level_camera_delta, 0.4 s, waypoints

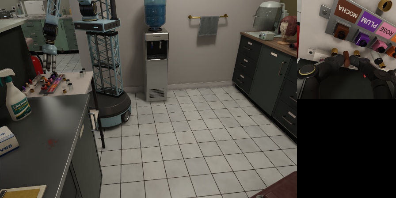R -775 529 1429, -23 94 -23, 48 -10 -87, 5, tips 0 -15 175, 30 105 171, 0 13 177, -30 105 171. Base. Camera 1486, -1 50 87, 100 2 0

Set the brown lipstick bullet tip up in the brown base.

R526505525503500501495t500527486i500491505m500458474r500493503
